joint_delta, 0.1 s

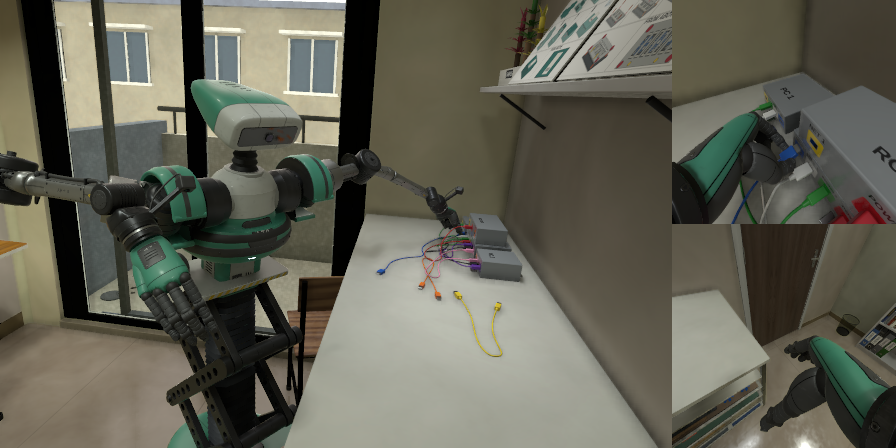R joints 63 117 -43 131 103 -47 53, 415 -337 215, 15 45 -88, 94 -34 -1, 96, tips 15 -12 123, 21 106 124, 4 106 125, -13 107 122, -28 104 102. L joints 53 105 -93 50 -81 21 -92, 185 942 37, 50 24 -83, 44 -90 1, 5, tips 16 -34 124, 15 -62 125, 7 -45 62, -10 -43 56, -22 -42 51. Torso joints 236. Base. Camera 1010 -661 568, -66 69 -29, 71 70 5

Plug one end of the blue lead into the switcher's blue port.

R498498502499498499502500 L501496502495501500498495t501484494i502515495m500500500r500500501l500500500 B500500500
